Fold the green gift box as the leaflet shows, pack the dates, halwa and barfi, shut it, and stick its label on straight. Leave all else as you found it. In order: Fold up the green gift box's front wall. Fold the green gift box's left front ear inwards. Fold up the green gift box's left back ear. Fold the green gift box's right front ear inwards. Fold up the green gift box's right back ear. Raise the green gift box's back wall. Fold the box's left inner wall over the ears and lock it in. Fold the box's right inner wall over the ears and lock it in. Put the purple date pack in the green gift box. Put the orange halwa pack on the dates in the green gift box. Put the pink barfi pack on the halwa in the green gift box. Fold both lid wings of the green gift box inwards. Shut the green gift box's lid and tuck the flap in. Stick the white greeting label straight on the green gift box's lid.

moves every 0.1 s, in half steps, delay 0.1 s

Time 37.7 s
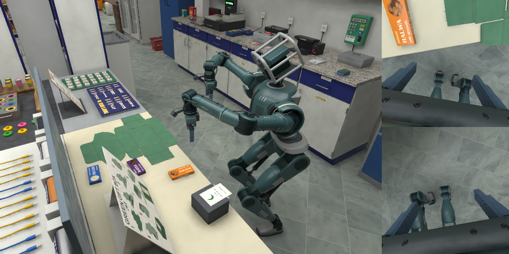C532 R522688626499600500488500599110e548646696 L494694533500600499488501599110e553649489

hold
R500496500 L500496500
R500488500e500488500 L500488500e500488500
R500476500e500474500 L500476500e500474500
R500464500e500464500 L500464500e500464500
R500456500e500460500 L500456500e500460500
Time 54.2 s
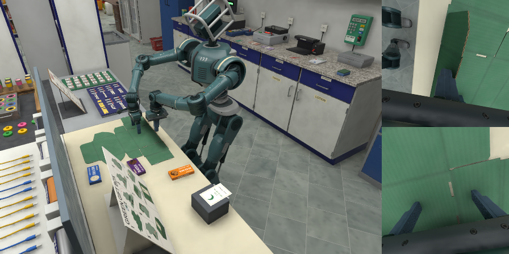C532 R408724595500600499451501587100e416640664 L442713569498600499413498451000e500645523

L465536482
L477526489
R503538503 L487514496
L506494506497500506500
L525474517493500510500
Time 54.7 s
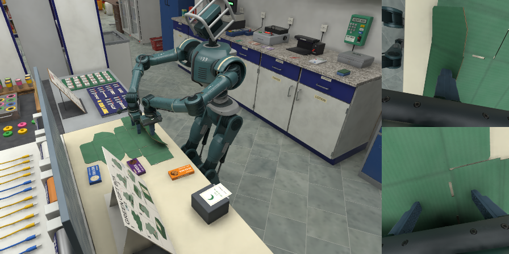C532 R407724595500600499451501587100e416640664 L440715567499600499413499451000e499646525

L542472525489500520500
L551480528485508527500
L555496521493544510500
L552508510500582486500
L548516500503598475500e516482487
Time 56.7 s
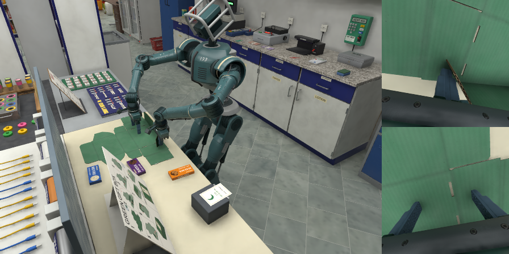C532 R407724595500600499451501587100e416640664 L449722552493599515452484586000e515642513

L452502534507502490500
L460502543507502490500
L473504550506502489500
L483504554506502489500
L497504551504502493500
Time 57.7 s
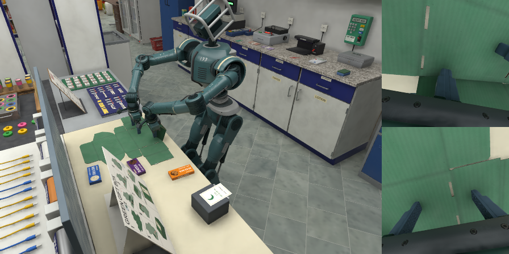C532 R407724595500600499451501587100e416640664 L440721569502598518452485586000e499643524

L439492436480498511500
L450496425484498507500
L467500414489498503500
L480502407493500499500
L486502404494500497500
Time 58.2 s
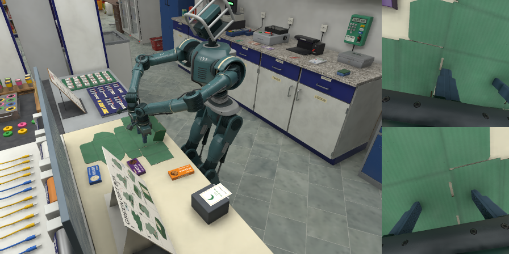C532 R407724595500600499451501587100e416640664 L429720548497600505451494587000e498641525

L487504405494500497500
L487506408493500496500
L488510412493500496500
L490522442
L494536475
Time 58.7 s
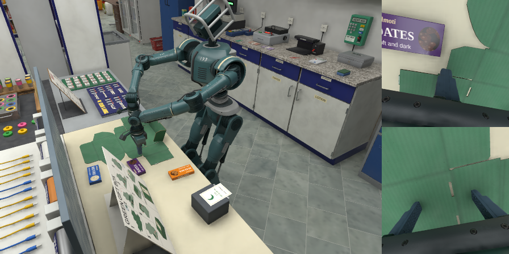C532 R407724595500600499451501587100e416640664 L426721526500600500451500587000e497643526

L496538493
L496528496
L496518499
hold
hold
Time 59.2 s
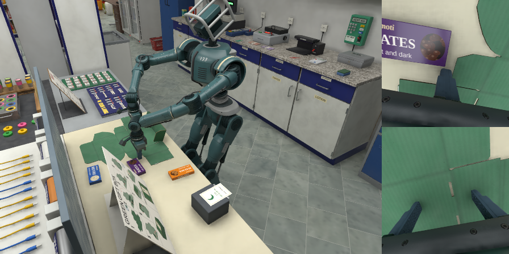C532 R407724595499600499451501587100e416640664 L426726525500600500451500587000e496646527

L493508507
L492506514
L490502516
L493496507
L493486507503502500500
L492476509
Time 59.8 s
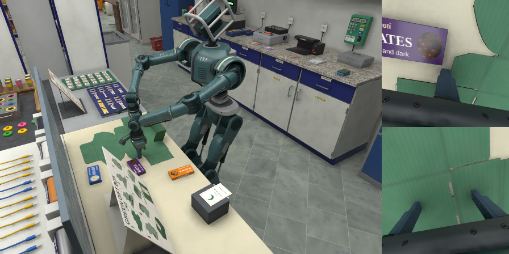C532 R407724595500600499451501587100e416640664 L425725526500600499452501587000e495645527

L490472513
L489472514
L487472518
L489478517
L500498497
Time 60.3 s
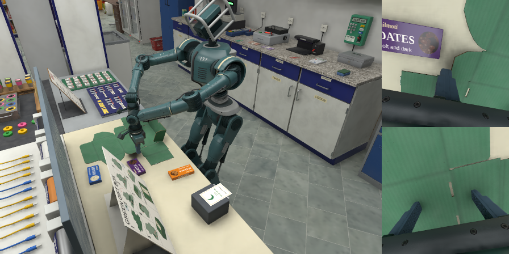C532 R407724595500600499451501587100e416640664 L424717528500600499452501588000e495640527

L511522475
L510546473
L501558487
L493542507
L489514514
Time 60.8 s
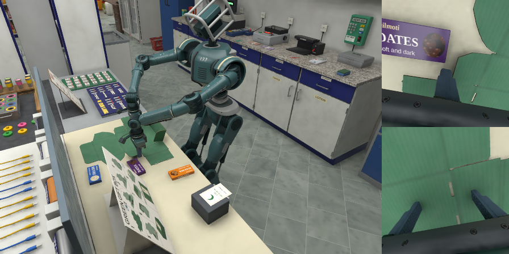C532 R407724595500600499451501587100e416640664 L426725525500600500452500588000e496645527

L490492510501500501500
L492478509506500503500
L489470511514500506500
L487466516520500511510
L486468520521500513509
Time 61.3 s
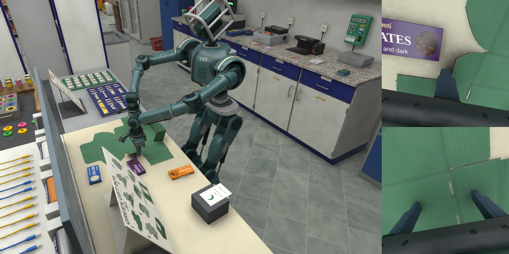C532 R407724595500600499451501587100e416640664 L424720528496600507452492587000e498643524

L482472524520500511521
L479482530513502504500
L479490533504500501525
L477500534499500499500
L479508530496500496521
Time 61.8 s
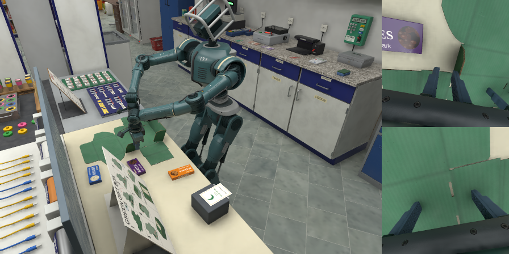C532 R407724595500600499451501587100e416640664 L420713536489598518453479586033e497642525

L482514524484500490500e462488533
L483518523475500486517
L487524518477500486500
L490528513486500492511
L494532503493500496500
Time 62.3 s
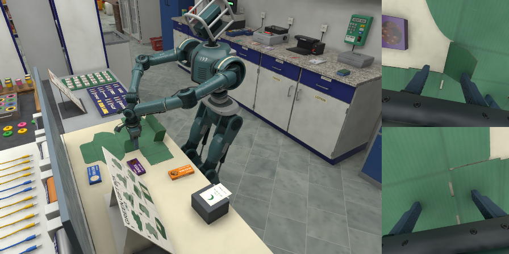C532 R407724595500600499451501587100e416640664 L416717543498600502452498588066e488641535

L494530500
L497522497
L499506499501500499512
L503474506
L507448516500500500514
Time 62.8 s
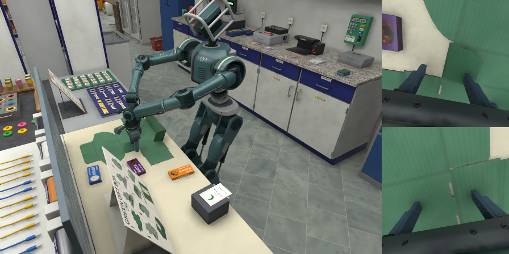C532 R407724595500600499451501587100e416640664 L417720544500600500452500588081e487642535

L516450521499500501500
L526466525497500503511
L541498535493500507500
L551524542490500513507
L551538542492500514500
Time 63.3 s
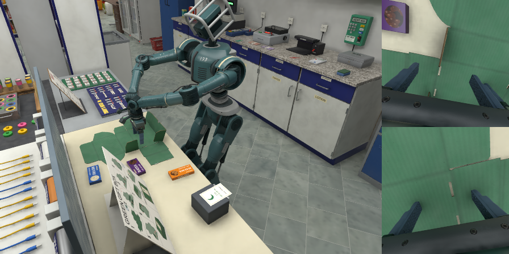C532 R407724595500600499451501587100e416640664 L425712552494600495452501588105e495635526

L544542535494500511500
L527548521497500506500
L509552508
L499550501
L497542500
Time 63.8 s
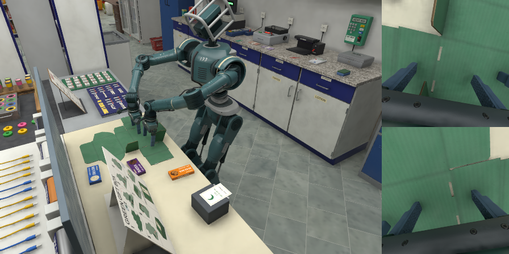C532 R407724595500600499451501587100e416640664 L434723559486599491452501588108e497639525

L497524497
L497522497
hold
hold
R508494506501498499486 L497526497
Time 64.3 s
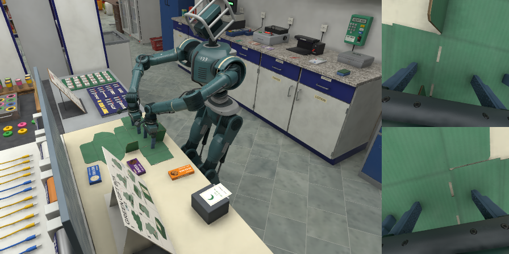C532 R407724595499600499451501587100e416640664 L434725559486599491452501588107e497640525

R516450510501498499471 L497528497499500499500
R513410507
R514400508501500499460
R518416516500500497460
R528434528497500497460
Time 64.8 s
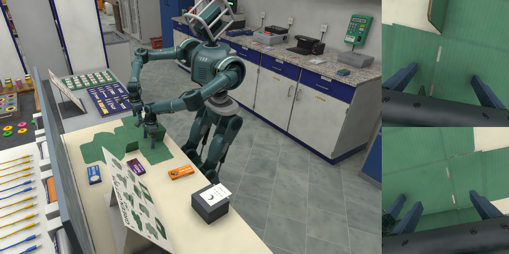C532 R413704598500600499450501587084e414629671 L434725559486599492452501588107e497640525

R544462547493502496460e496468564
R555486561490502493460
R564498569487502490460
R564504569487502490460
R552520558490500493464
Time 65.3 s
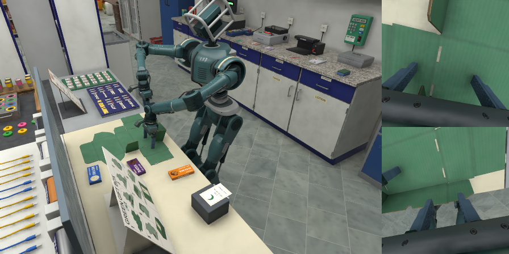C532 R429698615505599489452512587039e414625693 L434725559486599492452501588107e497640525

R538538544493500493469
R520560523
R506578508500500497479
R497586500500500500500
R494582500e499532482
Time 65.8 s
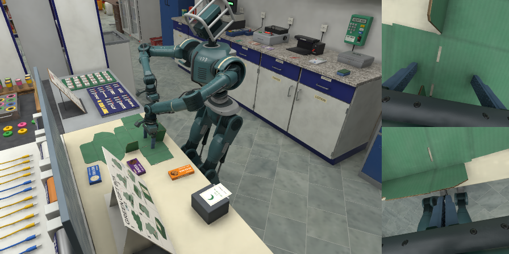C532 R434714621508599485453517587000e415635699 L434725559486599492452501588107e497640525

R476550507
R456518513
R446504509
R446500497
R445500485
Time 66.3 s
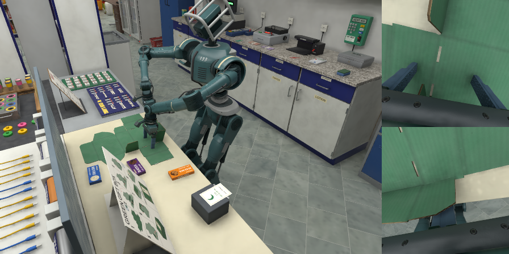C532 R424720623508599485453517587000e415636700 L434725559486599492452501588107e497640525

R448502473
R455504461
R463504452501500499500
R476502445503500494500
R489502441504498493500
